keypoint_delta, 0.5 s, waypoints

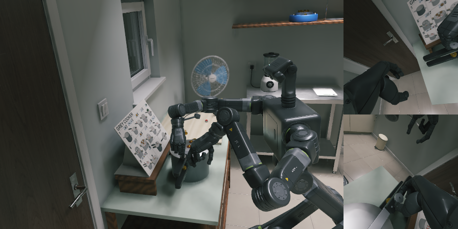R 3 710 1193, 0 100 0, -2 0 -100, 11, tips 15 28 124, 16 65 124, 6 43 71, -10 40 63, -21 39 56. L 76 608 956, 1 100 0, 100 -1 3, 44, tips 15 -17 124, 24 -76 125, 6 -77 126, -10 -41 66, -21 -39 60. Base. Camera 911, -3 38 92, 100 7 0

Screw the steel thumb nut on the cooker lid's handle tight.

R500500500515500483486500519t502513497i501488497m500500495r500501495l500501496 L500500500496500500505500500t500500500i500500500m500501500r500500500l500500500 B500500500
